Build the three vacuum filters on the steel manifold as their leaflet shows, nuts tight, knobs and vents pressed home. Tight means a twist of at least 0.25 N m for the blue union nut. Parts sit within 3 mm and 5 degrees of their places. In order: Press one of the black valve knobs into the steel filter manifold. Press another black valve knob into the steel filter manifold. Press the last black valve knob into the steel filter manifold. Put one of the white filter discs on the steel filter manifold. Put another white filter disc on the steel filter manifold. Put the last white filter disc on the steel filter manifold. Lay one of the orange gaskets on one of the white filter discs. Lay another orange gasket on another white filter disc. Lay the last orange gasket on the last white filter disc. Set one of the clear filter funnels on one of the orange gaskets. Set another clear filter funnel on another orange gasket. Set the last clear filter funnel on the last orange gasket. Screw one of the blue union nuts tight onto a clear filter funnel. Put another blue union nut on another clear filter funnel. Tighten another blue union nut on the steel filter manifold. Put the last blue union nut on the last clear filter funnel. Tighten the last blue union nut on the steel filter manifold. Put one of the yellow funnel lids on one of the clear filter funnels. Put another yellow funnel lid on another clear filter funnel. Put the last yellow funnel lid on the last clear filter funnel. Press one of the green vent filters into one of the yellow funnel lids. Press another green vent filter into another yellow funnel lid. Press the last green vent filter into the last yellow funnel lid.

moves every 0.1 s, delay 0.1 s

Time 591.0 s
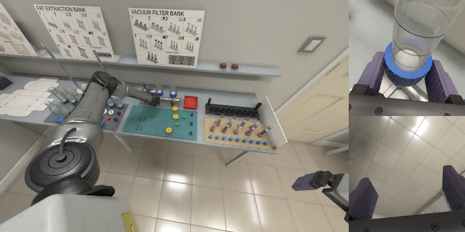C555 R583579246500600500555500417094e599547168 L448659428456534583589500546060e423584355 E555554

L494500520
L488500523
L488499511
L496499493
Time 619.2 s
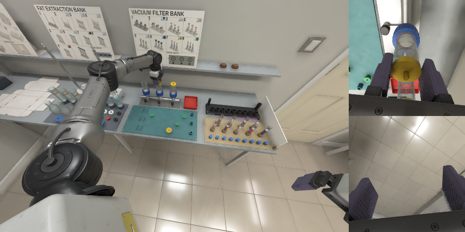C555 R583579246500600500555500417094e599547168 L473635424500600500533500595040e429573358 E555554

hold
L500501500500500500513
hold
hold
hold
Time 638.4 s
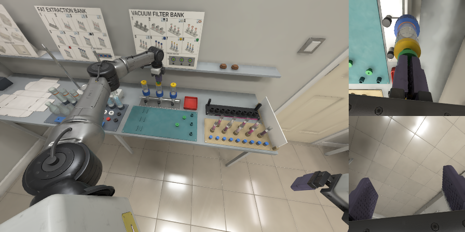C554 R583580247500600500555500417094e600547167 L476629423500600500532500595004e429574357 E555554

L500503499
L500502499
hold
L500502500
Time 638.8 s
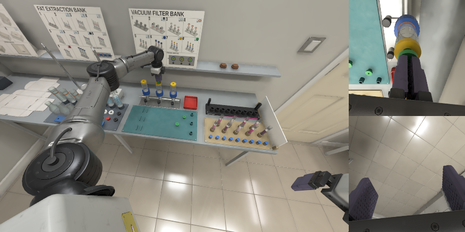C555 R583580246500600500556500417094e600547167 L476628424500600500532500595004e429574358 E555554

hold
L500502500500500500510
hold
hold
hold
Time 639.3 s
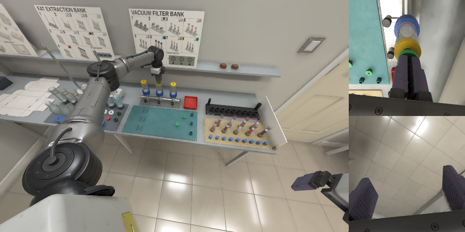C555 R583580246500600500555500417094e599547167 L476629424500600500532500595012e429574358 E555554

hold
hold
L500499500
L500494499
L502488497
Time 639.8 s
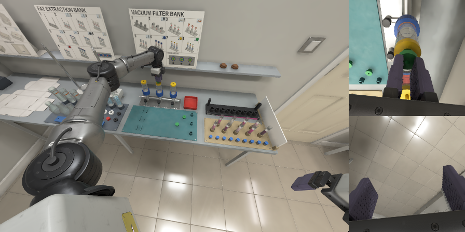C555 R583580246500600500555500417094e599547167 L476628423500600500532500595014e429573358 E555554

L512483489
L523481478
L533485468e498492501
L539493462
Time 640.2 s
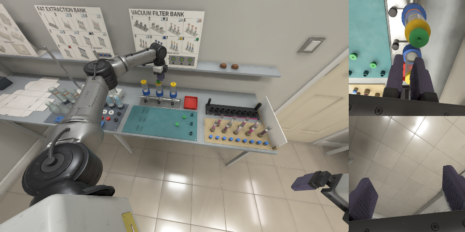C555 R583580246500600500555500417094e599547167 L485621415500600500532500595014e427571357 E555554

L541500460
L541505459
L540510460
L539515462
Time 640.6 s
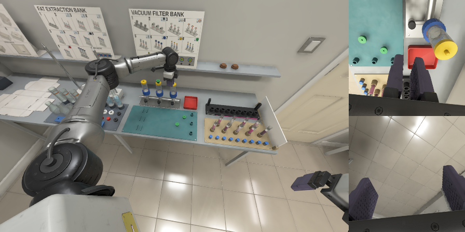C555 R583580246500600500555500417094e599547167 L501623398500600501532500595014e430572358 E555554

L537522464e519507502
L535528466e522508502
L531536469e522511501
L526543474500501500500
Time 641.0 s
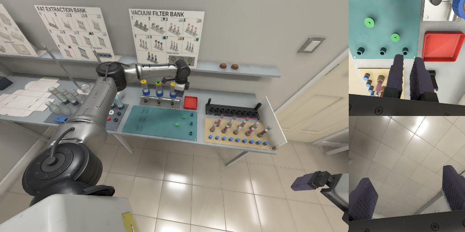C555 R583580246500600500555500417094e599547167 L516634384500600500532500595014e439575359 E555554

L520549480
L515553485
L510553490
L506550494
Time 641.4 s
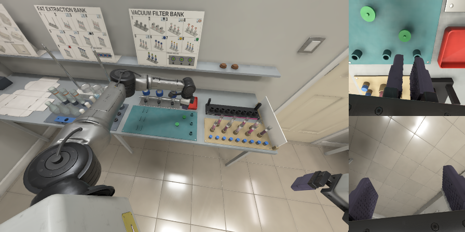C555 R583580246500600500555500417094e599547168 L522655377499600500533500594014e447585357 E555554

L503538497e512513497
L501525499e507508498
L500511501
hold
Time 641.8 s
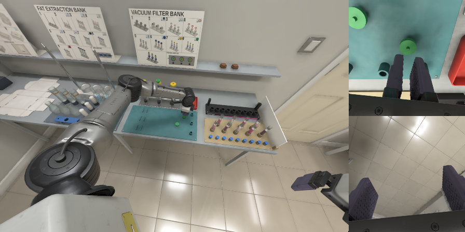C555 R583580246500600500555500417094e599547167 L523667376500600500533500594014e450589356 E555554

hold
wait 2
L501506500499500500500
L501513500
L501517500
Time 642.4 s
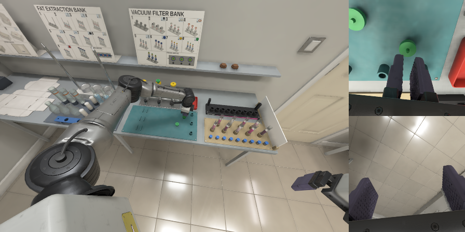C555 R583579246500600500555500417094e599547167 L523668376500600500533500594014e451590356 E555554

L500516499
L500512500
L500507500
L500503500
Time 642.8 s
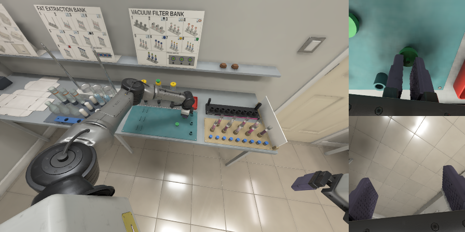C555 R583579246500600500555500417094e599547168 L523674376500600499533501594014e453593355 E555554

hold
hold
L500500500500500500486
hold
hold
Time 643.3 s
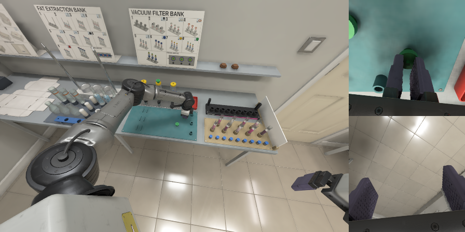C555 R583579246500600500555500417094e599547167 L523675376500600500533500594014e453593355 E555554

hold
hold
hold
L500498500
L500491500
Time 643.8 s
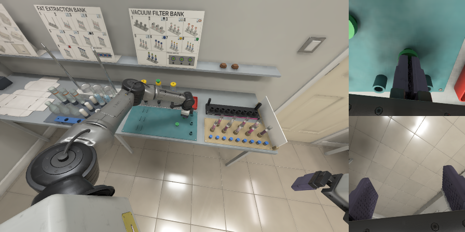C555 R583579246500600500555500417094e599547167 L523675376500600500533501594003e453593355 E555554

L500480501
L499465502
L498452504
L497445506e487473506
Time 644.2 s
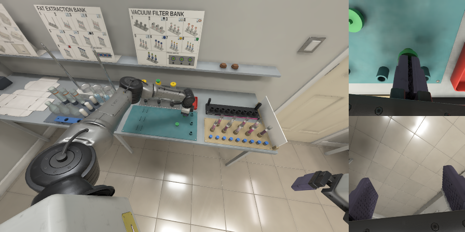C555 R583579246500600500555500417094e599547168 L523664376500600500533500594003e449587357 E555554

L495445509
L493447513
L491449518
L487453525
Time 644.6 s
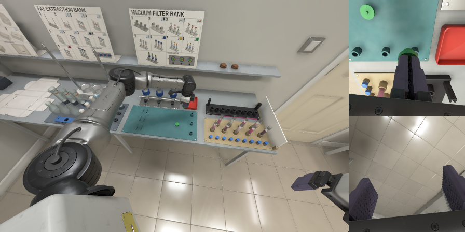C555 R583580246500600500555500417094e599547167 L521641381500600500533500594003e444578358 E555554

L484458531
L480467538
L478475543
L476484546e501492500
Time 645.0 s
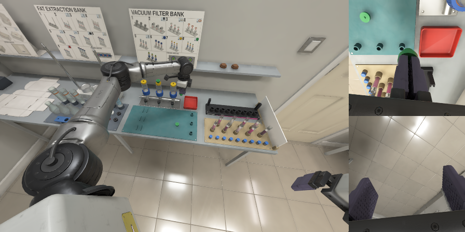C555 R583580246500600500555500417094e599547167 L514625395500600499533501594003e441573359 E555554

L475492548e506494500
L475498548e512497500
L477501544
L485502529
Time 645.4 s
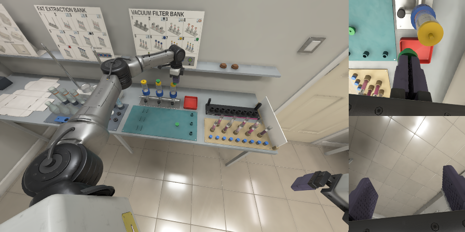C555 R583580246500600500555500417094e600547167 L504622415500600499533501594003e446571359 E555554

L493504514
L498504504
hold
hold
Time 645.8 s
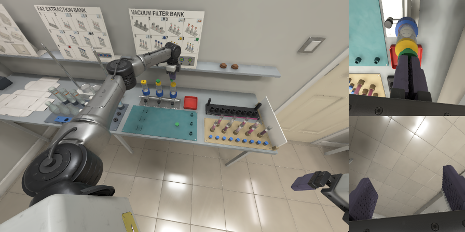C555 R583580246500600500555500417094e599547167 L501623420500600499533501594003e448572359 E555554

hold
L505503498
L509505497
L509506497
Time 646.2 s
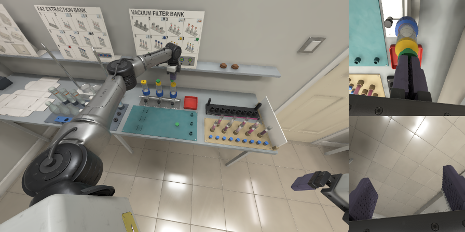C555 R583580246500600500555500417094e600547167 L502624420500600499533501594003e448572359 E555554

L504506499501500499500
L500507500
L499508500
L500508500
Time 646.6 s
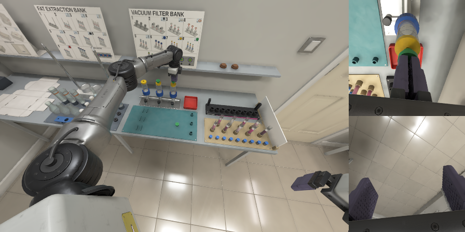C555 R583580246500600500555500417094e600547167 L504626419501600500533499594003e449573359 E555554

L501508500
hold
hold
hold
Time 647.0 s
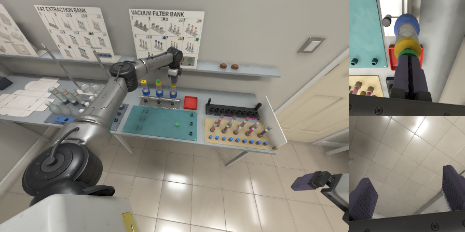C555 R583580246500600500555500417094e599547167 L504628419500600500533500594003e449575358 E555554

L500506500
L500509499
L500513499
L500517498500500500500
L500517499
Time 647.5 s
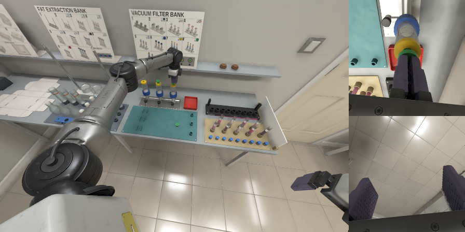C555 R583580246500600500555500417094e600547167 L504629419500600500533500595004e450575358 E555554

L500516499
L500510499
L500503499
L500502499
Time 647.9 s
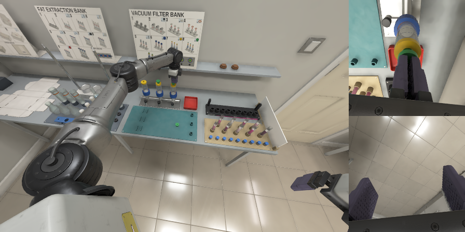C555 R583580246500600500555500417094e600547167 L504629419500600500533500595004e450575358 E555554

hold
hold
hold
L500502499500500500510
hold
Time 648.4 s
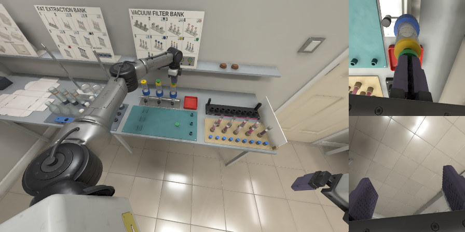C555 R583580246500600500555500417094e599547167 L504629419500600501533499595004e449575358 E555554

hold
hold
hold
L500501500
hold
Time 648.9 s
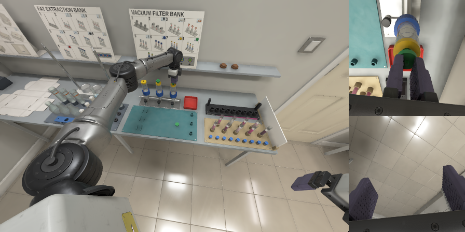C555 R583580246500600500556500417094e599547167 L504629419500600500533500595014e449575358 E555554

L500498500
L500494499
L501487495
L501482488
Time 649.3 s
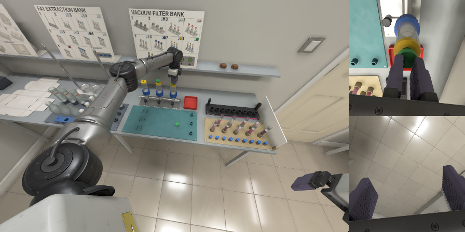C555 R583580246500600500555500417094e599547167 L504627419500600500533500595014e448574359 E555554

L503483472
L505488457e468491500
L506494446
L506500443
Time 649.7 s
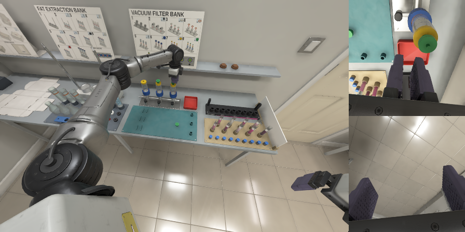C555 R583580246500600500555500417094e600547167 L505621406500600501533499595014e436571359 E555554

L507507442
L507513443
L506522447
L506529451
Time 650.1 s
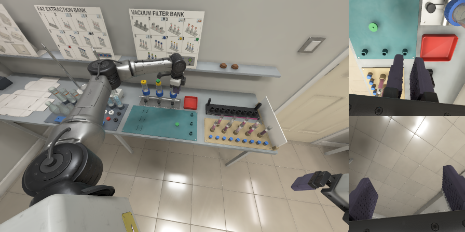C555 R583580246500600500555500417094e599547167 L507624382500600501533499595014e429573358 E555554

L505539457
L505545464e505511500
L504551472e508513500
L503552480e511515500
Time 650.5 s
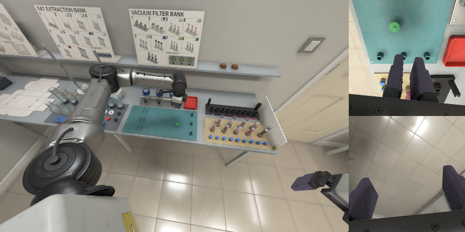C555 R583580246500600500555500417094e599547168 L509641365500600501533499595014e430577358 E555554

L501554487
L500551492
L500539496
L500525499
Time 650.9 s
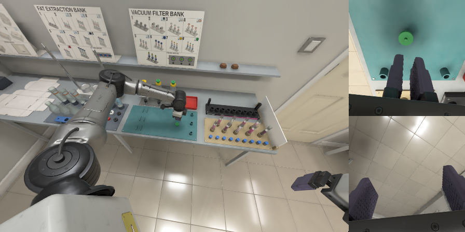C555 R583580246500600500555500417094e599547168 L509662360500600500533500595014e435585357 E555554

L501512500
L500504500
hold
hold
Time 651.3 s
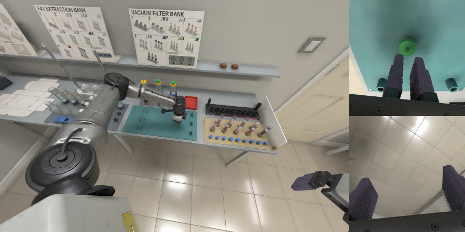C555 R583580246500600500556500417094e599547167 L510667360500600500533500595014e436586357 E555554

L500506500
L499512500
L499516499
L500515500
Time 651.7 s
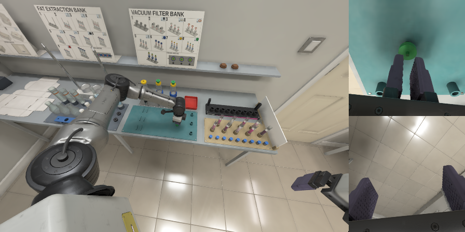C555 R583580246500600500555500417094e599547167 L509671360500600500533500595014e436588357 E555554

L500511500
L500507500
hold
hold
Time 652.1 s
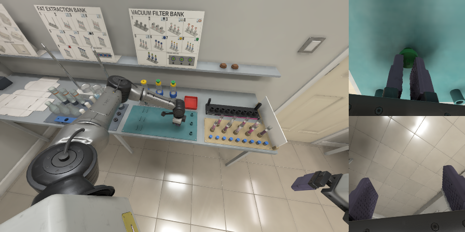C555 R583580246500600500555500417094e599547167 L509675360500600500533500595014e437590356 E555554

hold
L500500501499500500486
hold
L500500500
hold
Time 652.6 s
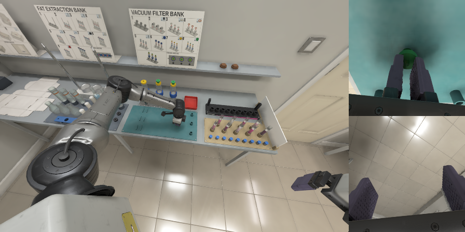C555 R583580246500600500555500417094e599547167 L509675360500600499533500594014e437590356 E555554

hold
hold
L500495500
L500487500
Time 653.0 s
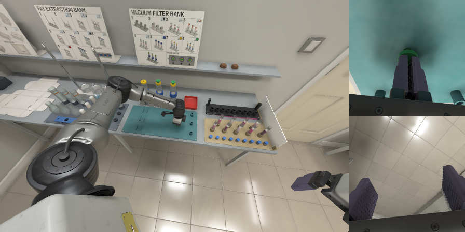C555 R583580246500600500555500417094e599547167 L509675360500600499533500594003e437589356 E555554

L499473501
L498459503
L496450505e485478502
L494447507e485475502
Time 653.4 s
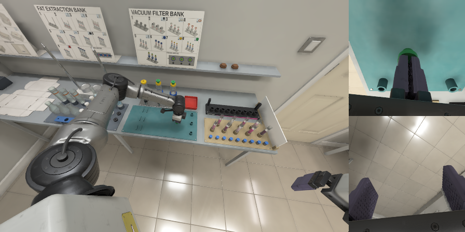C555 R583580246500600500555500417094e599547167 L509664360500600500533500595003e434585357 E555554

L491448510e481479500
L487450513e479484498
L482452518e478483497
L479457522
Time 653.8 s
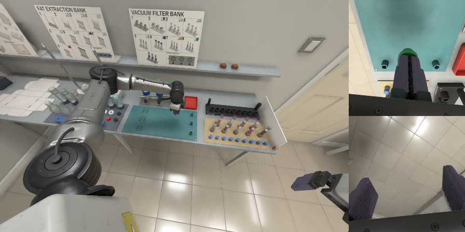C555 R583580246500600500555500417094e599547167 L504640365501600499533500594003e424575357 E555554

L475462527
L471467530
L468474534
L465480537
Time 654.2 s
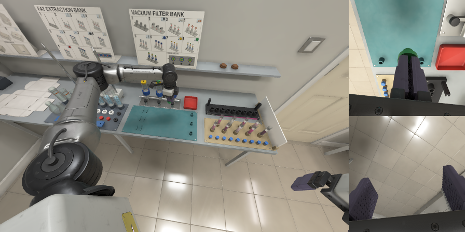C555 R583580246500600500555500417094e599547167 L494625377500600499533501594003e414571354 E555554

L464486538
L463491538
L463495539
L463498539
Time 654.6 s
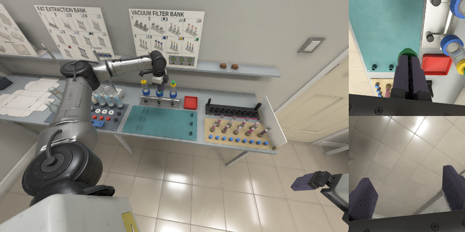C555 R583580246500600500555500417094e599547167 L479619393501600499533501594003e408569352 E555554

L463500539
L463500539
L462501540
L462502540
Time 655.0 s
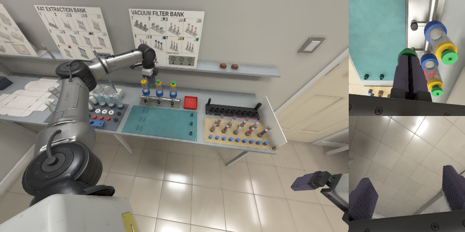C555 R583580246500600500555500417094e599547167 L463619410501600499533501594003e407569352 E555554

L464504538
L466506536
L474509529e514500506
L486509516501500501500
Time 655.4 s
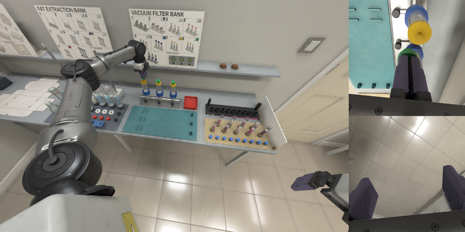C555 R583580246500600500555500417094e599547167 L448621426501600499533501595003e412570354 E555554

L496506506
hold
hold
hold
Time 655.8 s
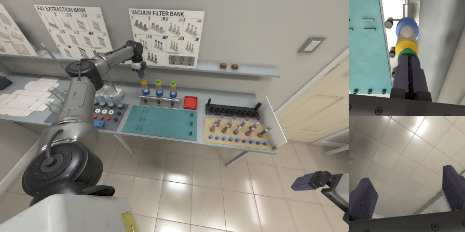C555 R583580246500600500556500417094e599547168 L446623428500600500533500594003e413570354 E555554

hold
L505502498
L509504497500500499500
L508506498
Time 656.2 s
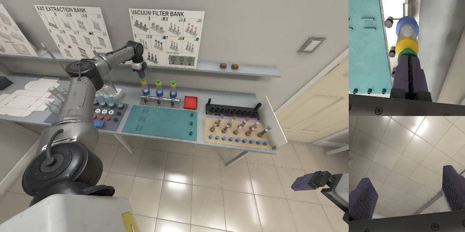C555 R583580246500600500555500417094e599547167 L448624428500600500533500594003e413570354 E555554

L504507499
L501508500
L500508500
L500508500
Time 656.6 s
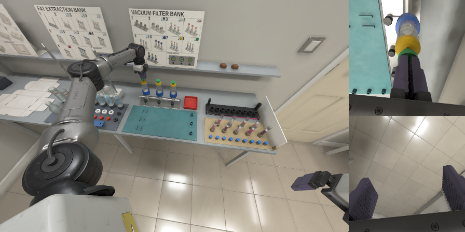C555 R583580246500600500555500417094e599547167 L449627427501600500533500594003e414571354 E555554

L500508500
hold
hold
hold
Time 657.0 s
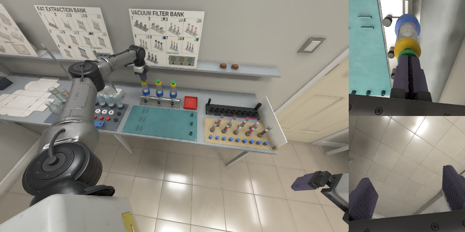C555 R583580246500600500555500417094e599547167 L449628427501600500533500594003e414572354 E555554

L500506499
L500509499
L500513499
L500516499
L500517499
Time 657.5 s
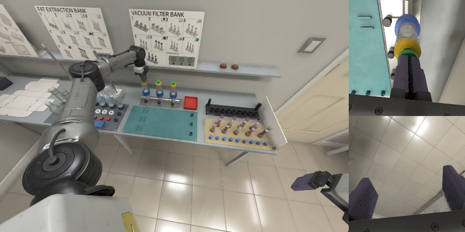C554 R583580247500600500555500417094e600547167 L449629427501600499532500595003e414572354 E555554

L500516498
L500510499
L500503499
L500502499
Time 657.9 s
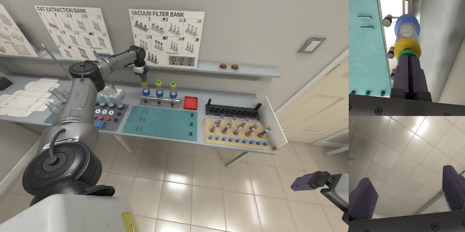C555 R583580246500600500555500417094e600547167 L449628427500600500533500595003e414572354 E555554

hold
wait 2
L500502500500500500511
hold
hold
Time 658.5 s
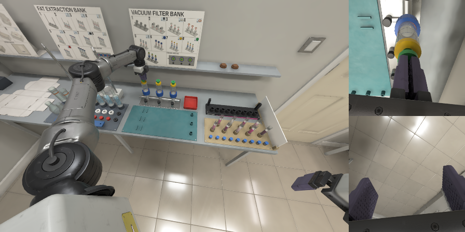C555 R583580246500600500555500417094e599547167 L449628427500600500533500595003e414572354 E555554

hold
hold
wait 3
L500493499500500500540
L500485496500500500540
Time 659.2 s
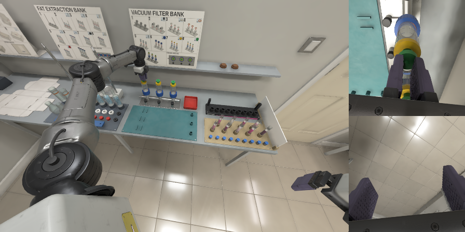C555 R583580246500600500555500417094e599547167 L449629427500600500533500595014e414572354 E555554

L503476485500500500540
L505473472500500500540
L506479460500500500540
L507487454500500500540
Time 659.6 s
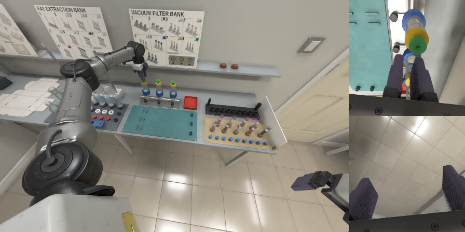C555 R583580246500600500555500417094e599547167 L450619419500600500533500595014e403569350 E555554

L509494451500500500540
L509497450499500500540
L509499450499500499540
L508500454499500499540
